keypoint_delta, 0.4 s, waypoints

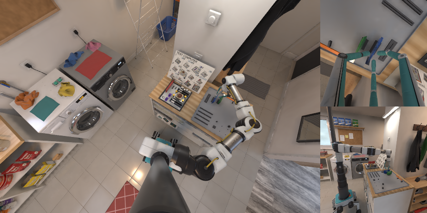R 576 972 489, 1 100 2, -83 -1 55, 27, tips 0 -20 200, 17 10 200, -17 10 200. Base. Camera 1065, -1 93 36, 100 1 0

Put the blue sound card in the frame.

R500530503503501498496501503t500500500i501500499m500500500 B500500500
